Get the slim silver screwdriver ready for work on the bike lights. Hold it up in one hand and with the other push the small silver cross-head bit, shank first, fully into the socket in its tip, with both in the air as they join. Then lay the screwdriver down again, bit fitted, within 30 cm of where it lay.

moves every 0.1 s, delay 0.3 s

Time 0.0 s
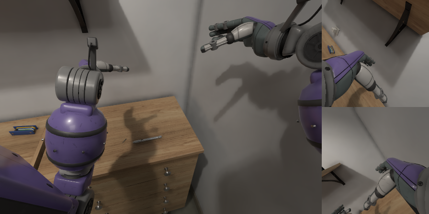C540 R533529354414533539537489592096t515488623i521606624m504606625r487607622e580569260 L462556369544535583589493456096t515512623i521394624m504394625r487393622e448603283

hold
Rm500498500
Ri498500500m500481499r500489501
Ri496500500m500456485r500458494
Ri495500500m502445462r502437467
Rm502458456r503449447
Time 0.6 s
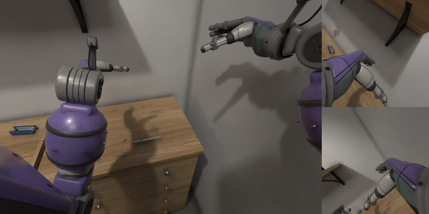C540 R534529354414534539537489592096t515488623i521606624m504601625r487604622e580569260 L462556369544535583589493456096t515512623i521394624m504394625r487393622e448603283

Ri498500500m502482468r502477457
Rr501496479
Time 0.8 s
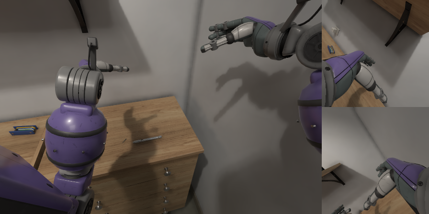C540 R534529354414534539537489592081t515488623i517606624m504562610r488563614e580569260 L462556369544535583589493456096t515512623i521394624m504394625r487393622e448603283

Rm500499494r500499493
Rm500500496r500500495
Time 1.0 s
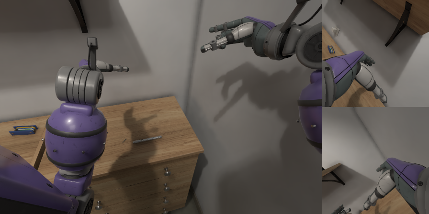C540 R534529354414534539537489592071t515488623i516604624m506544582r490540575e580569260 L462556369544535583589493456096t515512623i521394624m504394625r487393622e448603283

Lm500502500
Li498500500m500519499r500511501
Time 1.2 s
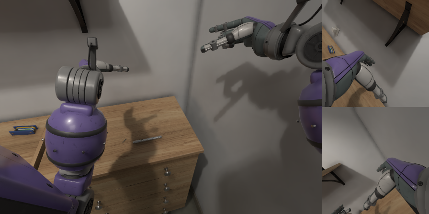C540 R534529354414534539537489592072t515488623i516605624m506544577r490540570e580569260 L462556369544535583589493456096t515512623i521394624m504394625r487393622e448603283

Rr500500499 Li496500500m500544485r500542494
Li495500500m502555462r502564467
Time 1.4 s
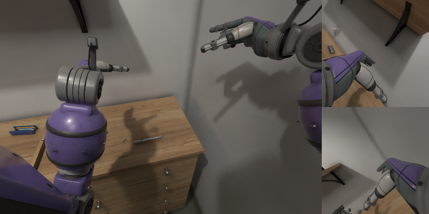C540 R534529354414534539537489592072t515488623i516605624m506544575r490540567e580569260 L462556369544535583589493456096t515512623i521394624m504394625r487393622e448603283

Lm502542456r503552448
Li498500500m502518468r502524455
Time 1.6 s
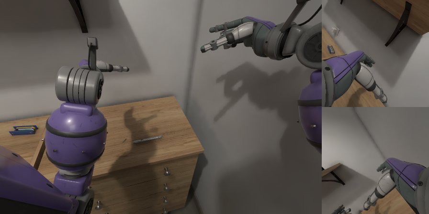C540 R534529354414534539537489592072t515488623i516605624m506544575r490540566e580569260 L462556369544535583589493456092t515512623i519394624m504416623r487409622e448603283

Lr501503476
Lm500501494r500500492
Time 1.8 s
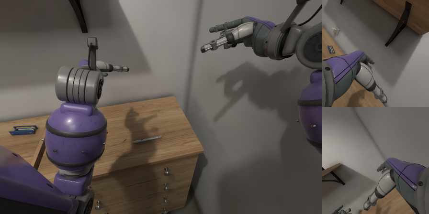C540 R534529354414534539537489592072t515488623i516605624m506544575r490540566e580569260 L462556369544535583589493456073t515512623i516395624m505452591r489457592e448603283

Li500501500m500500496r500499496
L501504502498501501500t500494501i500506501
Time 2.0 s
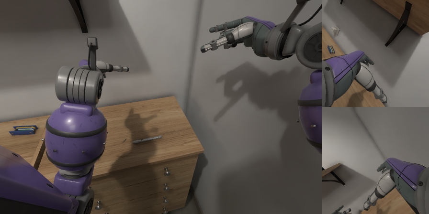C540 R534529354414534539537489592072t515488623i516605624m506544575r490540566e580569260 L462556369544535583589493456072t515512623i516395624m506456579r490460570e448603283

L504511506496502504500t500489501i500511501
L506519511492503507500t500488501i499515498
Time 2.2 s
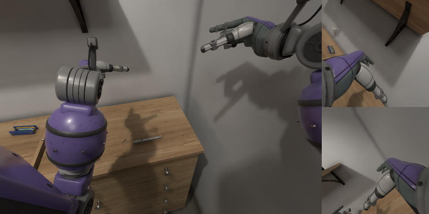C540 R534529354414534539537489592072t515488623i516605624m506544575r490540566e580569260 L462556369544535583589493456071t515512623i516395624m506457576r490460567e448603283

L508526515489504509500t500489499i499514492
L510530517487505510500t500489494i500513485
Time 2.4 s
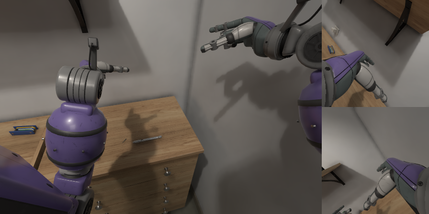C540 R533529354414534539537489592072t515488623i516605624m506544575r490540566e580569260 L463558370544538581589494455063t515506624i516401625m506456575r490459566e448603283

L511531517487505510500t500487485i501511485e494494510
L509531515487505510500t501489484i502510491
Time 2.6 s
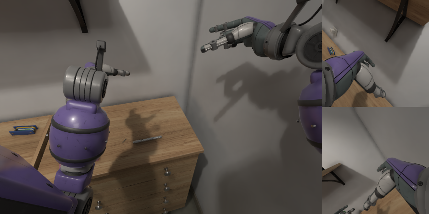C540 R534529354414534539537489592072t515488623i516605624m506544575r490540566e580569260 L464564373543548576588496452050t515499624i515413622m506456575r490459566e447602285

L507533512486506511500t501492488i502510497
L504533507487506511500t501490495i501510500
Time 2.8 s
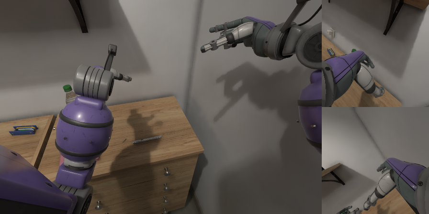C540 R534529354414534539537489592072t515488623i516605624m506544575r490540566e580569260 L467571377542558570586498450037t516490618i515421611m506456575r490459566e446601287

L502534503487505511500t501490498i501511500
L499534498487505510500t501488499i500505499
